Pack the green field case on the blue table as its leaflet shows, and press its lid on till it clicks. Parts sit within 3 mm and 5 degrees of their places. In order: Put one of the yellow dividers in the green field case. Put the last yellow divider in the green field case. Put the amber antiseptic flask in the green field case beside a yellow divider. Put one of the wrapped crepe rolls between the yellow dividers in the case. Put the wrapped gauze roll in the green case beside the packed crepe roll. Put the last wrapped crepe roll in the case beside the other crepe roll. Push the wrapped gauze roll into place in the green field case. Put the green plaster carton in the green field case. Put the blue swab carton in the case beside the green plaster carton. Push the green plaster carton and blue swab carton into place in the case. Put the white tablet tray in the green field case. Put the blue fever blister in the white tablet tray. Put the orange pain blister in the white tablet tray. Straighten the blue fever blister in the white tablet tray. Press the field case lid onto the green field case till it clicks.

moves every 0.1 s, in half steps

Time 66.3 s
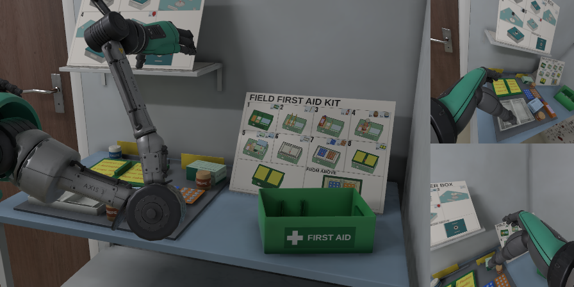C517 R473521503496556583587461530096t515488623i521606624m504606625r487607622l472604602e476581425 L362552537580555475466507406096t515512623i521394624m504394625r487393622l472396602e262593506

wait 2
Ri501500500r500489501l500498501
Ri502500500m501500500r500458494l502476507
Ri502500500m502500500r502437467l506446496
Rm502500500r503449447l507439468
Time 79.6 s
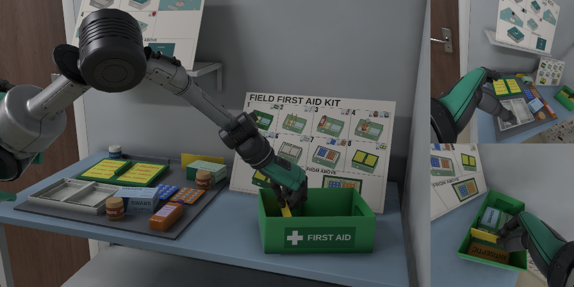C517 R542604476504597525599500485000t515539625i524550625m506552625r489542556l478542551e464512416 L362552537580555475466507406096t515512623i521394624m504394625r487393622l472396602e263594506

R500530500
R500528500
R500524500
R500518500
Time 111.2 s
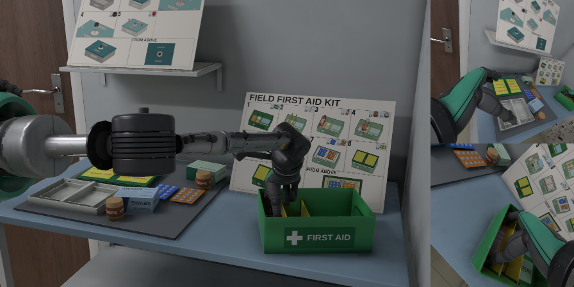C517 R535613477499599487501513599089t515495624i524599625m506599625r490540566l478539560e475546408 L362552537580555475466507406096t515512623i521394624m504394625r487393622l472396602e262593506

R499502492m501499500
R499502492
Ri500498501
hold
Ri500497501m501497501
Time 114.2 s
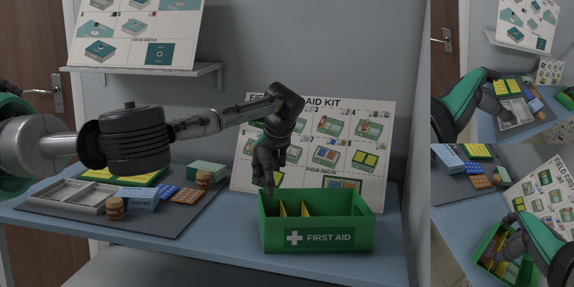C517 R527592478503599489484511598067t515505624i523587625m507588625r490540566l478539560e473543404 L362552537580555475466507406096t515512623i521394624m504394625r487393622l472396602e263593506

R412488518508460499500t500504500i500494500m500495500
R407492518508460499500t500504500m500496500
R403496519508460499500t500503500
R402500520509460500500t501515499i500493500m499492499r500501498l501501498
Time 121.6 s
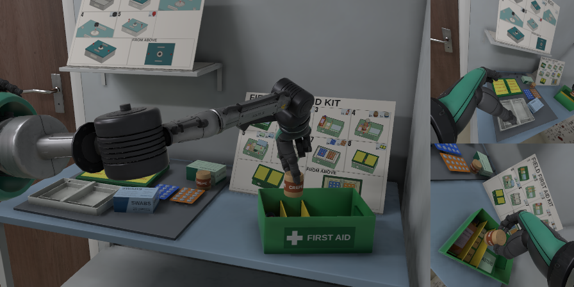C517 R546587477524597500498500600035t515521624i523572625m506571625r490543556l478542551e472543402 L362552537580555475466507406096t515512623i521394624m504394625r487393622l472396602e262593506

R510514498
R502502499
hold
hold
hold
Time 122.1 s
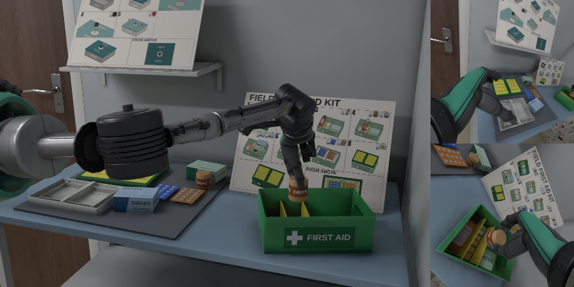C517 R548589477525597500500500600035t515521624i523572625m506571625r490543556l478542551e473544403 L362552537580555475466507406096t515512623i521394624m504394625r487393622l472396602e262593506

R498516501501502497500
R495534504
R497552503
R499562503
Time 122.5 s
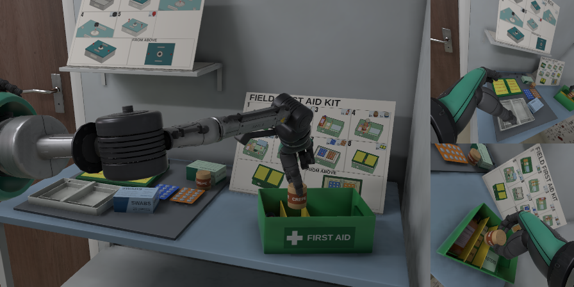C517 R547595477526597500501500600035t515521624i523572625m506571625r490543556l478542551e472544402 L362552537580555475466507406096t515512623i521394624m504394625r487393622l472396602e262593506

R500568500
R500568500
R500556500
R500540500
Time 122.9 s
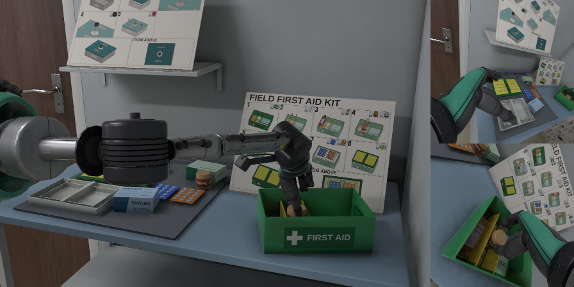C517 R547608478526597500501500600035t515521624i523572625m506571625r490543556l478542551e473547403 L362552537580555475466507406096t515512623i521394624m504394625r487393622l472396602e262593506

R499520498
R499508498
hold
hold
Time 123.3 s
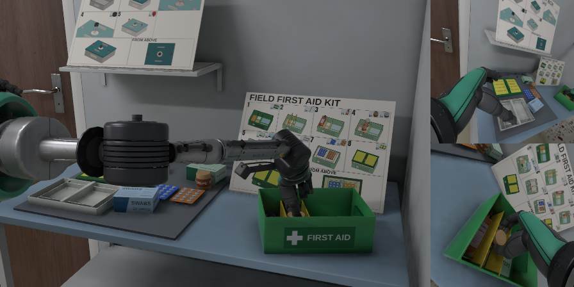C517 R547611477526597500501500600035t515521624i523572625m506571625r490543556l478542551e473548403 L362552537580555475466507406096t515512623i521394624m504394625r487393622l472396602e262593506

hold
hold
R498500501
R499504503
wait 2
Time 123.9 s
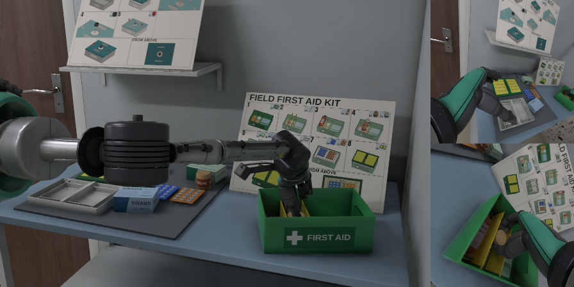C517 R547611478526597500501500600035t515521624i523572625m506571625r490543556l478542551e473548403 L362552537580555475466507406096t515512623i521394624m504394625r487393622l472396602e262593506

hold
Rt500506499i500498500m500497500
Rt500502500i500499500m500499500
Rt500499500i500501500m500501500
Rt500499500i500501500
Rt500498500i500502500m500502500
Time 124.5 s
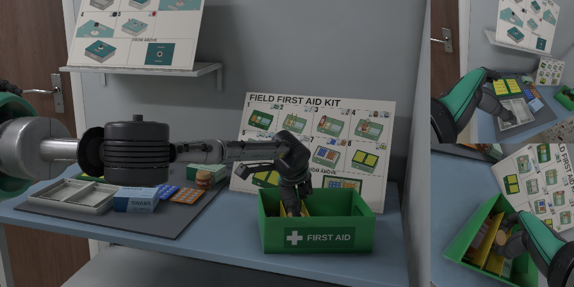C517 R547611478526597500501500600039t515519624i524573625m506573626r490543556l478542551e473548403 L362552537580555475466507406096t515512623i521394624m504394625r487393622l472396602e262593506

Rt500498500i500503500m500502500
Rt500496500i500504500m500504500
Rm500504500r500499501l500499501
Rr500497503l500498504
Rr500498506l500499503
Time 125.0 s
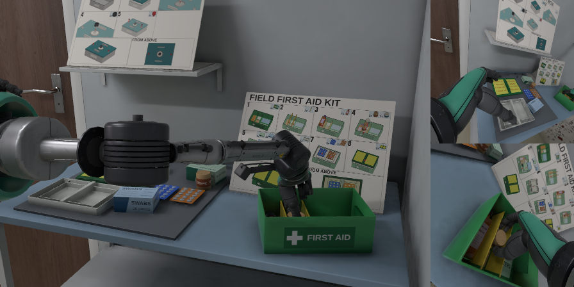C517 R547611478526597500501500600046t515516624i524577625m506577626r490541557l478541553e473548403 L362552537580555475466507406096t515512623i521394624m504394625r487393622l472396602e262593506

Rl501498503
Rr500500503l501499504
Rr500500502l501499504
Rr500500502l500501503
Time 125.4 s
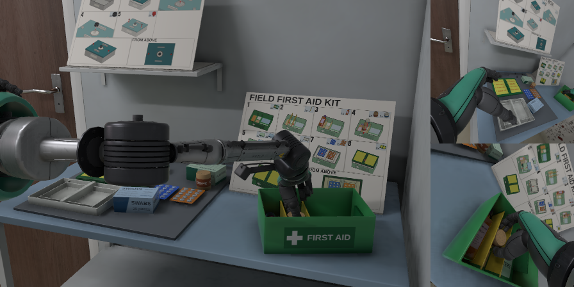C517 R547611478526597500501500600047t515515624i524577625m506577626r490540563l479539558e473548403 L362552537580555475466507406096t515512623i521394624m504394625r487393622l472396602e262593506

Rr500500502l500500502
R499494498t500498500i500503500m500503500r500500502
R500468500t500496500i500505500m500505500r500500502
R496436502
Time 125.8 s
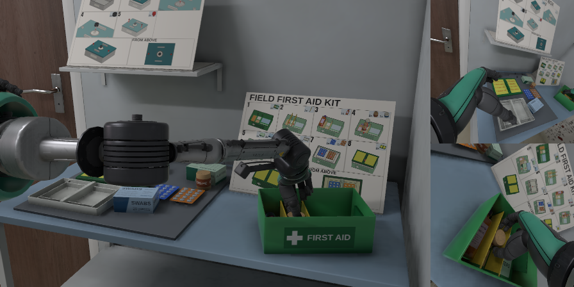C517 R547609478526597500501500600051t515514624i524580625m506580626r490540565l479539559e473547403 L362552537580555475466507406096t515512623i521394624m504394625r487393622l472396602e262593506

R489416509503502501500
R478416523504506500500
R456440548509510500500
R433470572513510501500
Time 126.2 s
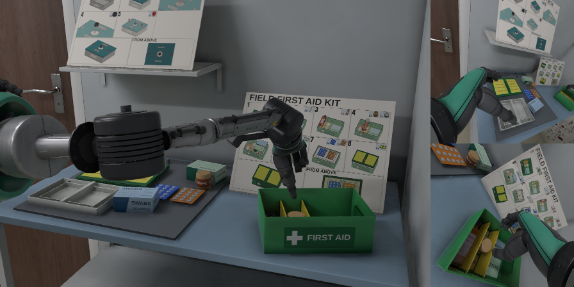C517 R543594483526597502505497600055t514512624i524582625m506582626r490540566l479539559e471543400 L362552537580555475466507406096t515512623i521394624m504394625r487393622l472396602e262593506

R423488583513510501500
R420494586513508501500
R420496584511508500500
R420498584511506500500
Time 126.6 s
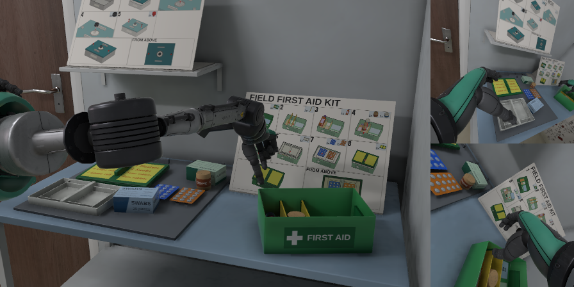C517 R527592500526596509511488599055t514512624i524582625m506582626r490540566l479539559e470539401 L362552537580555475466507406096t515512623i521394624m504394625r487393622l472396602e262593506

R420500584510506502500
R420502584510506502500
R420504584510506502500
R420504584508506503500
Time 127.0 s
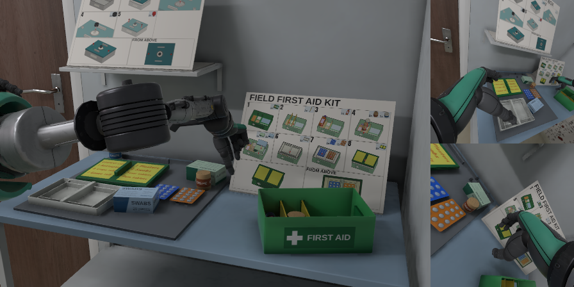C517 R511593518526596513516482597055t514512624i524582625m506582626r490540566l479539559e473536407 L362552537580555475466507406096t515512623i521394624m504394625r487393622l472396602e262593506

R420506584508506503500
R420506584508506503500
R419508583506506504500
R419508583505506502500
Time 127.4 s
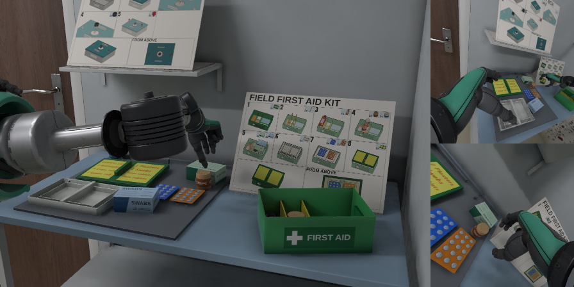C517 R494594535525595517520478596055t514512624i524582625m506582626r490540566l479539559e479544419 L362552537580555475466507406096t515512623i521394624m504394625r487393622l472396602e262593506

R421510582503506503500
R421510582503506503500
R421510582502506505500
R419510583502506505500
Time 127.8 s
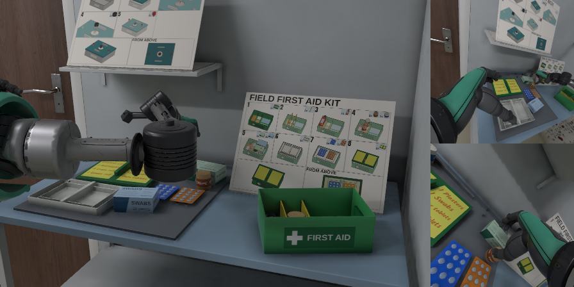C517 R478596552523596517525477594055t514512624i524582625m506582626r490540566l479539559e482559437 L362552537580555475466507406096t515512623i521394624m504394625r487393622l472396602e262593506

R419510583500506504500
R419510583500506504500e470560610
R418512581500506504500
R416510582499506507500
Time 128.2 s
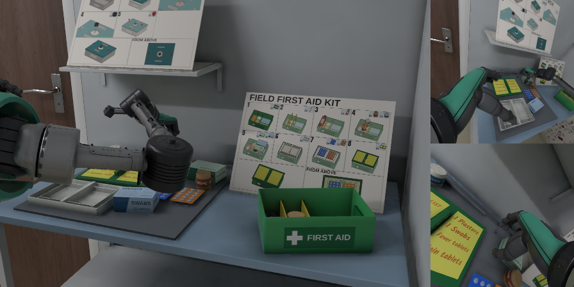C517 R462598569520597516530478593055t514512624i524582625m506582626r490540566l479539559e476573460 L362552537580555475466507406096t515512623i521394624m504394625r487393622l472396602e263594506

R415510580497506508500
R418510581497506508500
R417512579494506507500
R415510580495508509500
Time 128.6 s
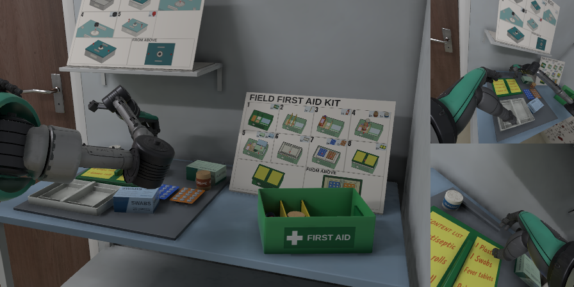C517 R444601585515598512535484592055t514512624i524582625m506582626r490540566l479539559e463578481 L362552537580555475466507406096t515512623i521394624m504394625r487393622l472396602e263593506

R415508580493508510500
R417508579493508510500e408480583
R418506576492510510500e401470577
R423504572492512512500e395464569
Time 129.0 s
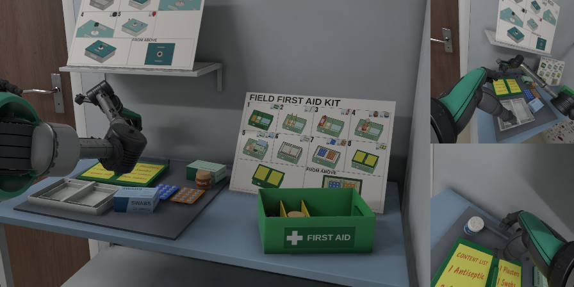C517 R427602601508600505542492591055t514512624i524582625m506582626r490540566l479539559e444575498 L362552537580555475466507406096t515512623i521394624m504394625r487393622l472396602e262593506

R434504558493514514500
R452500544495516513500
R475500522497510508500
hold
